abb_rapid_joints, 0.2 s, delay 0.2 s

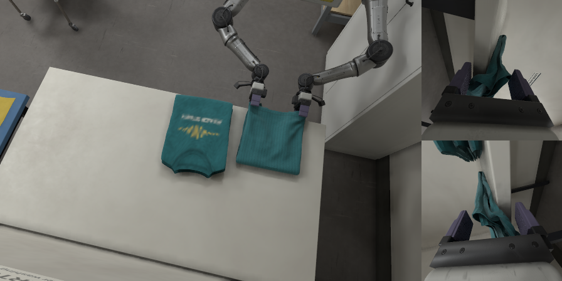R joints 63 33 -83 87 -17 -52 4, 718 -168 14, 99 3 -17, -17 -1 -99, 84. L joints 79 18 -108 82 -7 -67 20, 711 59 13, 99 3 -17, 17 1 99, 74. Torso joints 172. Base. Camera 1337 -266 1138, -33 -5 -94, -24 97 3
T_ROB_R: MoveAbsJ [63.5,33.4,-83.3,87.1,-16.6,-51.8,4.0], vmax, fine, tool0;
T_ROB_R: g_MoveTo 83.8;
T_ROB_L: MoveAbsJ [78.8,17.6,-107.8,81.8,-6.8,-67.1,20.4], vmax, fine, tool0;
T_ROB_L: g_MoveTo 73.5;
Set_torso [172.0];
Set_base [0.0,0.0,0.0];

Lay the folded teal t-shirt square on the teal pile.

T_ROB_R: MoveAbsJ [67.8,34.0,-85.2,88.6,-4.5,-52.7,-1.8], vmax, fine, tool0;
T_ROB_R: g_MoveTo 49.8;
T_ROB_L: MoveAbsJ [81.2,18.2,-106.5,83.0,2.6,-65.1,15.0], vmax, fine, tool0;
T_ROB_L: g_MoveTo 50.2;
Set_torso [173.1];
Set_base [0.1,0.0,0.0];
